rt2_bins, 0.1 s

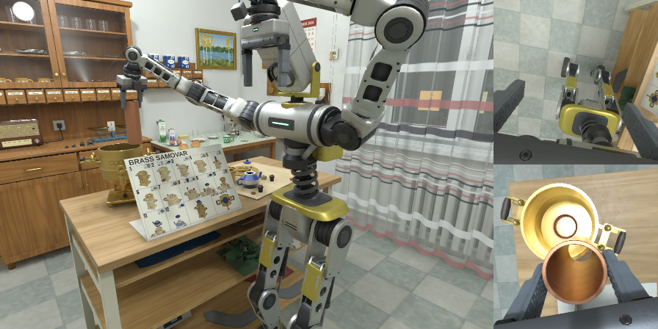R 390 -624 437, 6 -28 -96, -98 -21 0, 60. L 308 148 528, 0 0 -100, 0 -100 0, 110. Base. Camera 759 678 524, -58 -77 -27, -80 60 -1

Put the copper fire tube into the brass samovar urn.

0 128 128 128 128 128 128 140 128 128 128 128 128 128 0 137 128 128
